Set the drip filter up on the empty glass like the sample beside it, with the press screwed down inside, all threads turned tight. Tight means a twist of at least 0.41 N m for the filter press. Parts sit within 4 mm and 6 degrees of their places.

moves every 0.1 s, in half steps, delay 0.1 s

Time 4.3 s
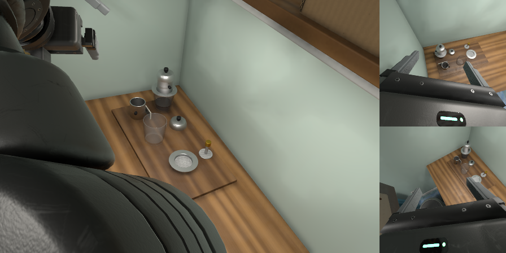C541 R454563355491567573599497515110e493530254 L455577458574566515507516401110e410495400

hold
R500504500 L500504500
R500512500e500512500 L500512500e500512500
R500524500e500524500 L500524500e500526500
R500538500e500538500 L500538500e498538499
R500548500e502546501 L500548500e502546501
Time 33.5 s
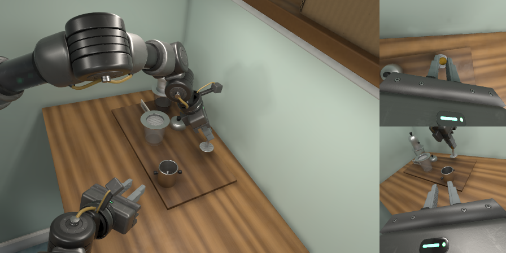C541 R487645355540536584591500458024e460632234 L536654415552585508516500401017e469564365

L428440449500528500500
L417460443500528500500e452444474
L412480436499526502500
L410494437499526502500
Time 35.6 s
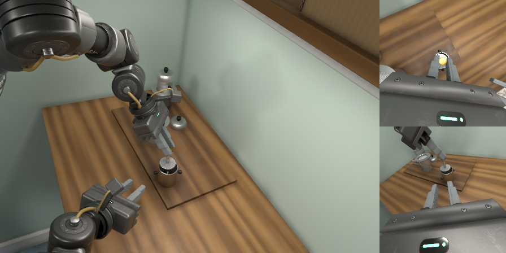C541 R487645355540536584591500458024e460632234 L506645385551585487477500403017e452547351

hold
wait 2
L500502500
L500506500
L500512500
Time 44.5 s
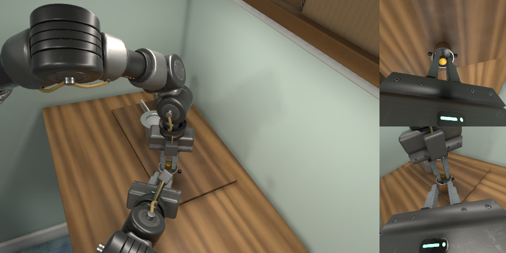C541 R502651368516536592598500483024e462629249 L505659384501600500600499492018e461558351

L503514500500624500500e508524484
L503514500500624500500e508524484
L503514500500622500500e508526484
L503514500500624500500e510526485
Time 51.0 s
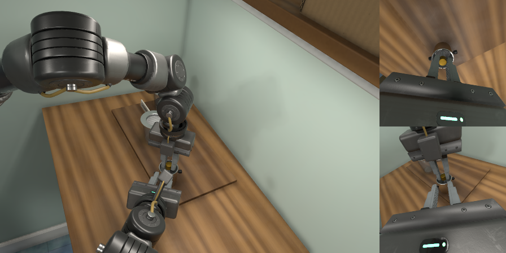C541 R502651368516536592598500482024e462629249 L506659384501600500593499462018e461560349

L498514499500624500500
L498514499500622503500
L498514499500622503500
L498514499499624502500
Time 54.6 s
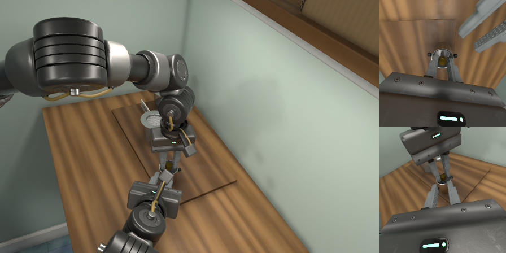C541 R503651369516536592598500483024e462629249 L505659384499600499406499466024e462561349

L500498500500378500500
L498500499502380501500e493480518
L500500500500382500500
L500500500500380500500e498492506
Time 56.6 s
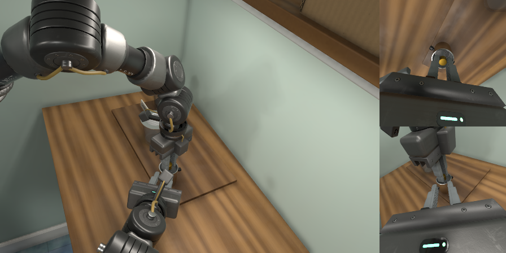C541 R503651369516536592598500483024e462629249 L505659385501600501569499572018e459554355

L500508500500614500500
L500510500500624500500
L500512500500624500500
L500514500500622500500
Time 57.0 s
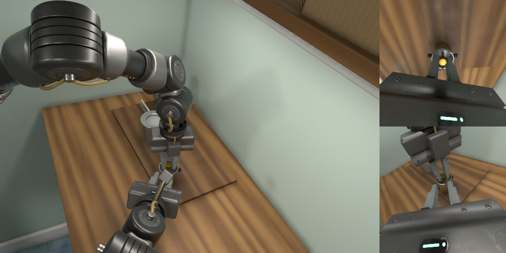C541 R503651368516536592598500482024e462629249 L505660384501600500600499509018e461557352

L500514500502624501500
L500514500502622501500e508524484
L500514500500622500500
L500514500500624500500
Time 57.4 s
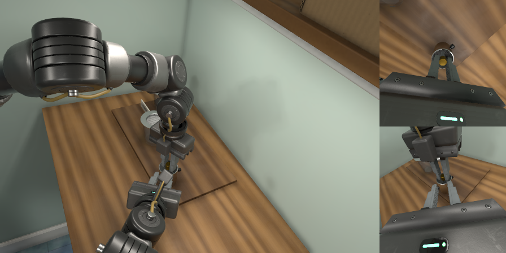C541 R502651368516536592598500482024e462629249 L506660384501600500582499443018e462561349

L500514500500624500500
L500514500500624500500
L500514500499624502500
L500514500500624503500e509524489
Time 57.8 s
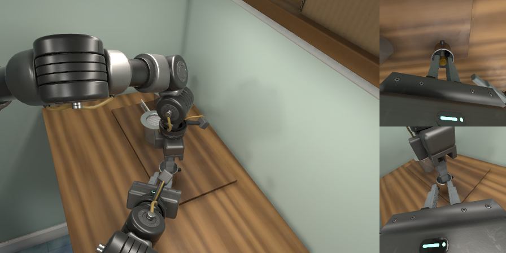C541 R502651368516536592598500482024e462629249 L506660384501600499506499400018e463565346

L498514499502622501500e506522489
L498514499500624500500
L500514500499624502500
L500512500499624502500e507512498
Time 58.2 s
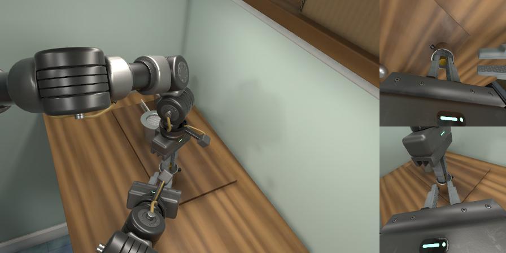C541 R502651368516536592598500482024e462629249 L506660384501600500433500426018e464568344

L500512500499622502500e504508498
L500512500500622500500e504510495
L500512500502622501500e501506498
L500512500502624501500e501506498
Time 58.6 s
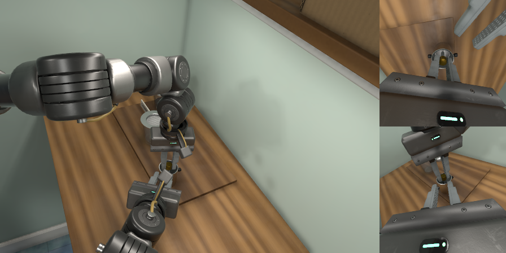C541 R502651368516536592598500483024e462629249 L505660384500600500400500497018e464570343

L500512500499624502500e503508497
L500512500499624502500e503506500
L500512500500622503500e503508497
L500512500502622501500e504514493
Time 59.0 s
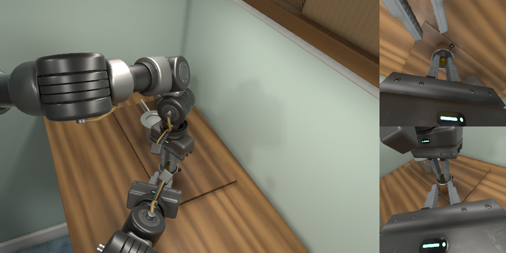C541 R502651368516536592598500483024e462629249 L505660384500600500428500570018e464570343

L500512500500624500500e504510495
L500512500500616500500e503506497
L500512500500578500500e501506498
L500512500502538501500e501506498
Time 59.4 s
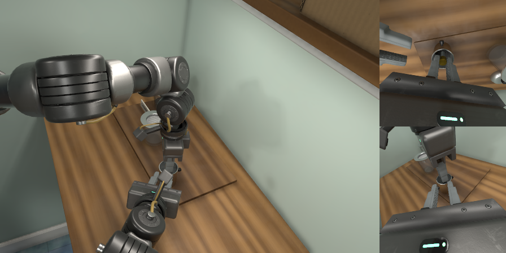C541 R502651368516536592598500483024e462629249 L505660384500600500496500600018e464570343

Le501506498
hold
hold
L500510500499458502510
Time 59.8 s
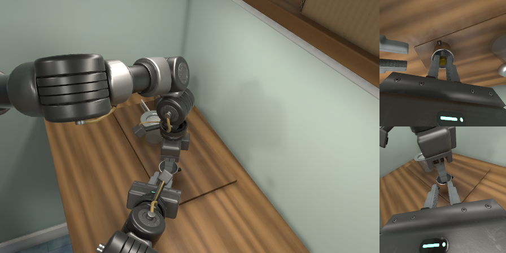C541 R502651368516536592598500483024e462629249 L505660384501600501504499600018e464570343

L500508500499412502506
L500504500500384500500
L498500499500382500500e494480511
L500498500500380500500
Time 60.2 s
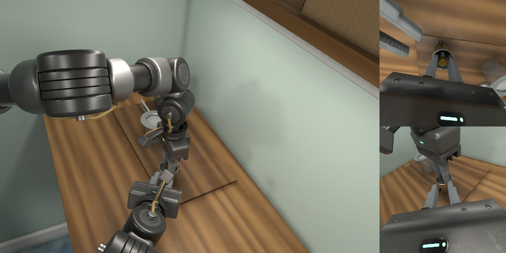C541 R503651369516536592598500483024e462629249 L505661384500600500451499587023e464569344

L502494501500380500500
L500494500502378501500e493474515
L498494499500380500500
L500496500500380500500
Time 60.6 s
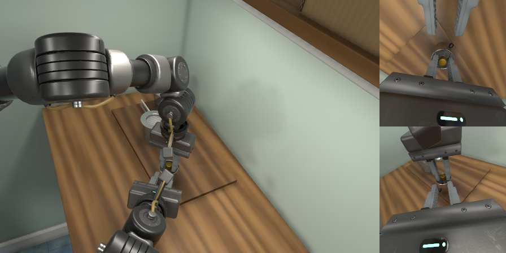C541 R503651369516536592598500483024e462629249 L505660384499600500406499535024e463565346

L499498502500380500500
L500498500500380500500e493478518
L498500499500380500500
L500500500500382500500
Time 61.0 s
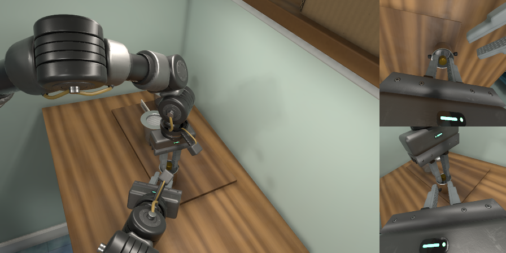C541 R503651369516536592598500483024e462629249 L506659384499600499415499448024e462560350

L500500500500382500500e493480518
L500498500500380500500
L500498500500380500500e496492505
L500500500502380501500
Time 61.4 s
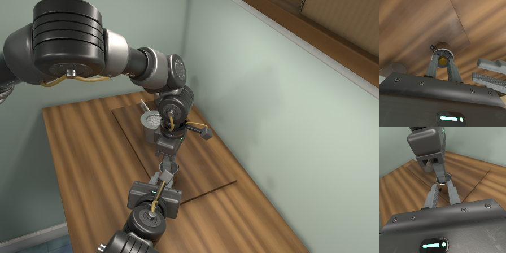C541 R503651369516536592598500483024e462629249 L505659384500600499477499403024e460556354

L501500498502380501500e499504494
L501500498500380500500
L500500500501380498500e498500496
L499500502500380500500e500500497
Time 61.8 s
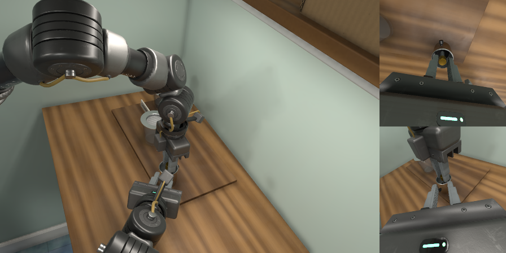C541 R503651368516536592598500482024e462629249 L506659384500600499554499416024e460556353

L498500499500380500500
L500500500500380500500e500500500
L500500500500380500500
L500500500500380500500e500502497
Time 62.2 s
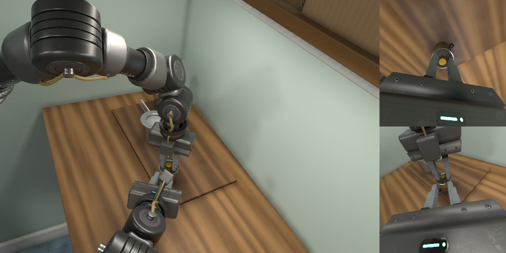C541 R503651369516536592598500483024e462629249 L506659384501600500598499480024e460556353

L498500499500382500500e501502498
L500500500500382500500
L500500500500388500485
L499502502500424500500
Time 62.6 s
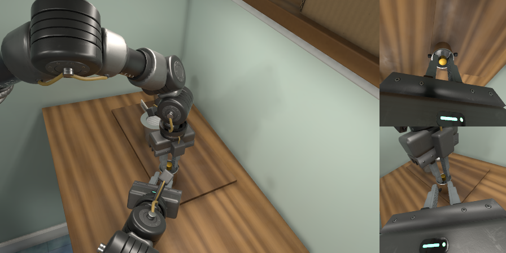C541 R503651368516536592598500483024e462629249 L506659384501600500583499556024e460555353

L497504500500472500500
L497506500499534502500
L498508499499580502500
L502510501500606500500
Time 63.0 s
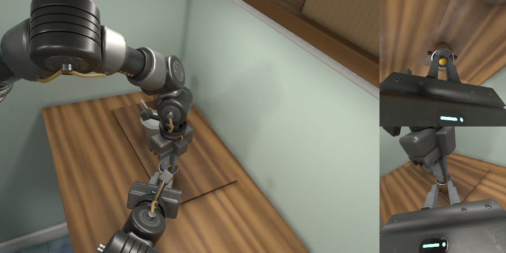C541 R503651368516536592598500483024e462629249 L505659384501600500578499563018e460555354

L502512501500612500500
L502514501500612500500
L502514501500612500500e508522484
L503514500500612500500e508522484
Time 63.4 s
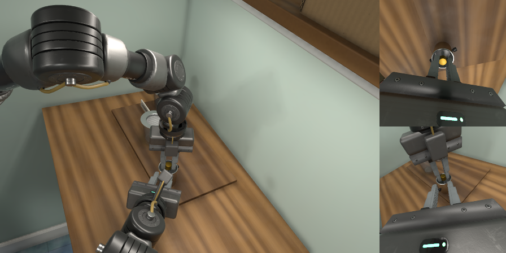C541 R502651368516536592598500483024e462629249 L505660384501600500600499496018e461558351

L503514500500612500500e508524484
L503514500500614500500e508526484
L503514500500612500500e507524485
L503514500500614500500e510526485
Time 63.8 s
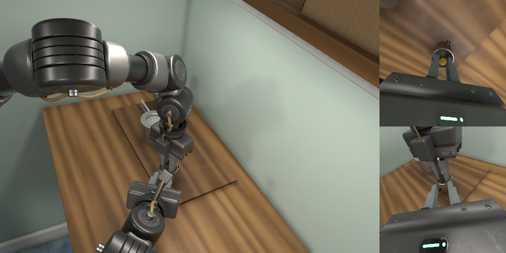C541 R502651368516536592598500483024e462629249 L505660384500600500572500430018e462561349

L503514500500614500500e510524485
L503514500500612500500e509524486
L503514500498612499500
L503514500498614499500
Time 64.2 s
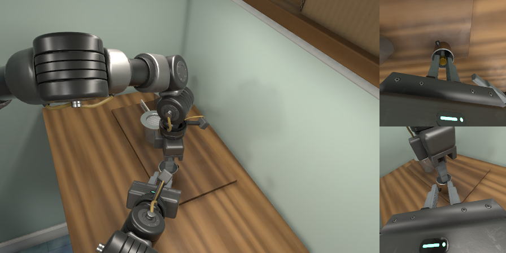C541 R502651368516536592598500483024e462629249 L505660384500600500507500400018e463564346

L503514500500618500500
L503514500500616500500
L501514498500618500500e508524491
L501514498499618502500e507518495
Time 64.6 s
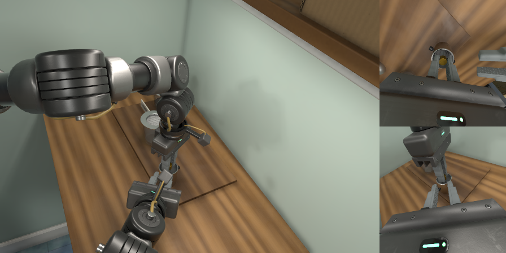C541 R502651368516536592598500483024e462629249 L505660385500600500445500417018e464569344

L500514500499614502500e504506501
L500512500499590502500e503502503
L500512500500562500500e501504498
L500512500500546500500
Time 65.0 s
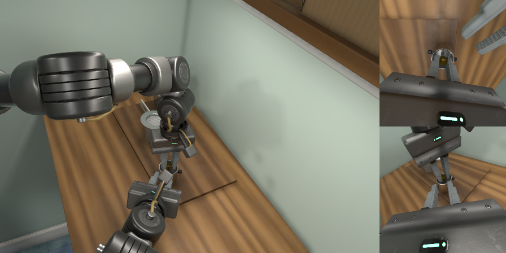C541 R502651368516536592598500483024e462629249 L505660384500600500403500476018e465569344

L500510500500542500500
L500510500500542503500
L500510500500546503500e502500501
L500510500499568502500e500496503
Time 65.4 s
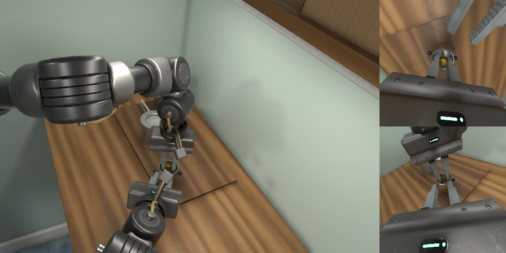C541 R503651368516536592598500482024e462629249 L505660385500600500400500503018e465571343

L498510499499594502500e501504498
L500510497499612502500e501506498
L501510498500618500500e501504498
L501510498500620500500e503508497
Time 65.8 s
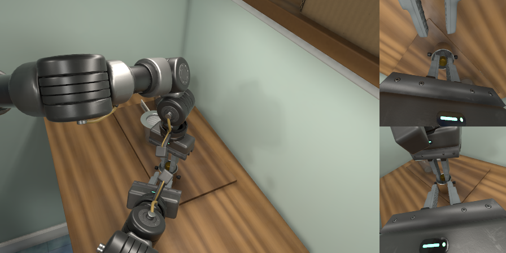C541 R503651368516536592598500483024e462629249 L505660384500600500419499558018e464570343

L500508500499614502500e504514493
L500508500500590503500e505518494
L500508500500562500500e501504498
L498508499500546500500e499496502
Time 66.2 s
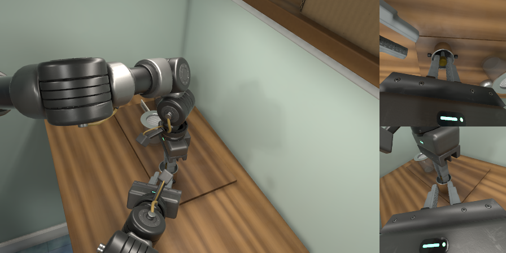C541 R503651369516536592598500483024e462629249 L506660385500600501466500594018e465571343

L498508499500542500500e500496503
L498508499500542503500
L500508500500538503500
L500508500500526500500
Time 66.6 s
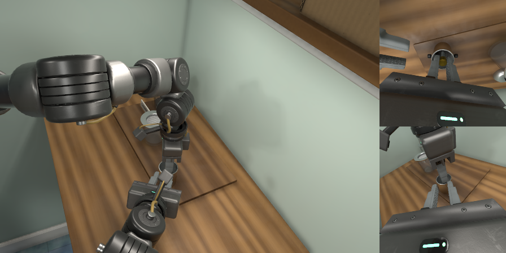C541 R503651368516536592598500483024e462629249 L505661384500600501497499600018e464570343

L500508500500514500500
hold
hold
L502500501500500500500
hold
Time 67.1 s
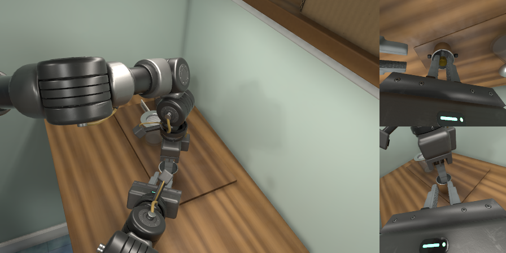C541 R503651368516536592598500482024e462629249 L505661384500600500505500600018e465571343

hold
hold
L500500500500500500510
L500500500500500500506
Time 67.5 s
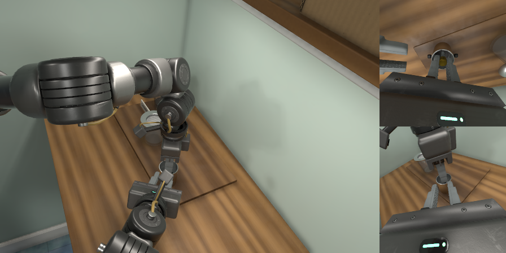C541 R503651369516536592598500483024e462629249 L506661385500600500504500600018e465571343

hold
hold
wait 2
L498502499500498500500
L498502499500466500500
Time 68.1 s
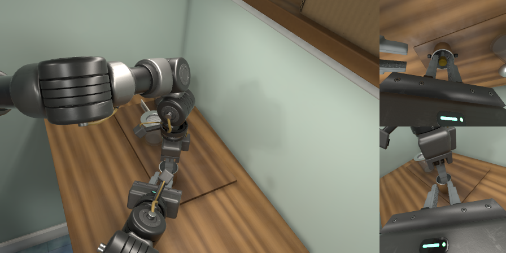C541 R503651369516536592598500483024e462629249 L506661385500600500504500600024e465571343

L498502499500422500500
L500500500500390500500e496482512
L500498500500380500500
L500496500500376500500
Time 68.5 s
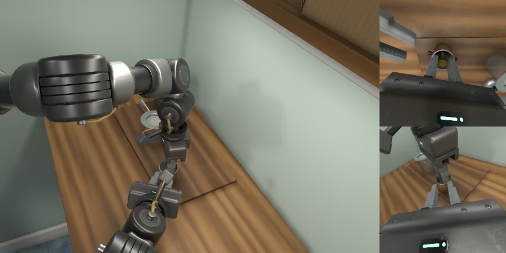C541 R503651369516536592598500483024e462629249 L506661384500600500464500593024e464569343

L499494502500376500500e495474516
L498494499500376500500
L500494500500376500500
L500496500500376500500e493476518
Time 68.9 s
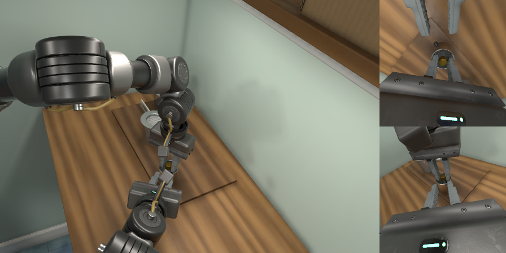C541 R503651369516536592598500483024e462629249 L506660385500600500411500547024e463565346

L500496500500378500500
L498496499500376500500
L498494499500378500500e492476519
L500494500500378500500
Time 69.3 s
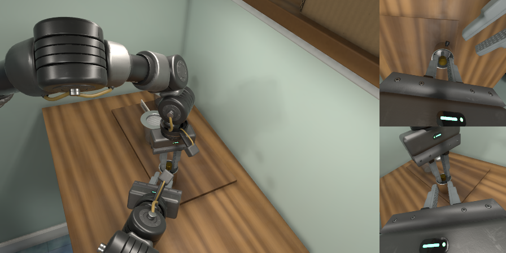C541 R503651369516536592598500483024e462629249 L505659384500600500410499457024e462560349

L500494500500378500500
L500496500500378500500
L500494500500376500500
L500494500500378500500e495490506
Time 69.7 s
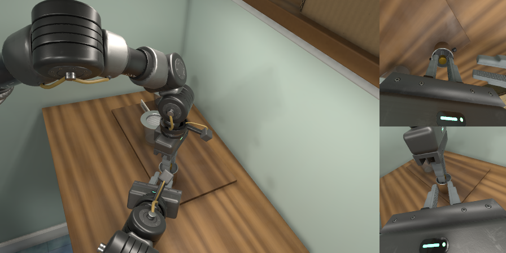C541 R503651369516536592598500483024e462629249 L505659384500600499459499409024e460556353

L500494500500378500500e498500496
L500496500500378500500
L500496500500378500500e497496500
L500494500500410500500e498500496
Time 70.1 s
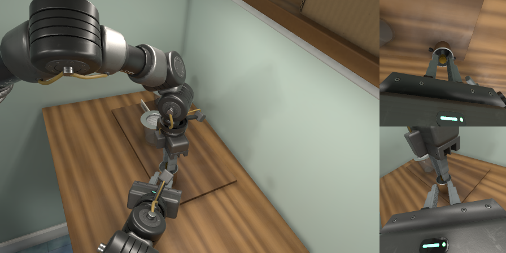C541 R503651369516536592598500483024e462629249 L505658384501600499539499408024e460555353

L500496500502452501500
L500494500500476500500
L498490499500478500506
L494490501500470500500
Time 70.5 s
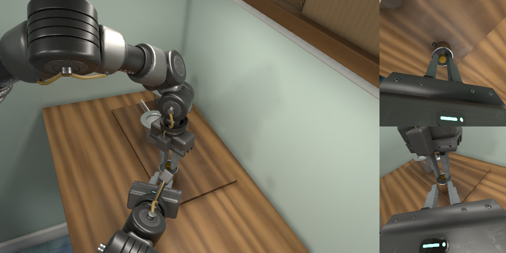C541 R503651369516536592598500483024e462629249 L506657384501600500580499441024e459555353

L487496503500466500500
R501502508 L485500503500464500500
R503508518 L482502503500462500500
R507516536 L485502503500464500500
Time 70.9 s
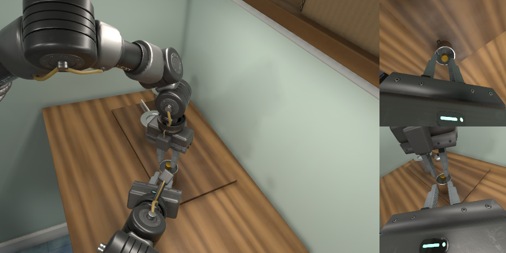C541 R503651369516536592598500483024e462629250 L504656385501600500590499457030e458553353

R507524552 L485504503500468500500
R509524556 L490502502500478500500
R506520549 L492502501500486500500
R508516540 L497502500500492500500
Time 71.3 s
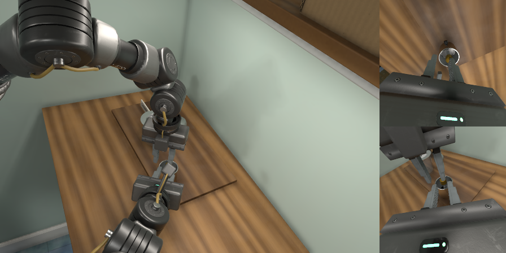C541 R504655377516536592599500483024e462630259 L501656385501600500598499480030e457552353

R507514536 L498506499
R505514532 L500512500
R504512527 L499516502
R503512515 L499520502
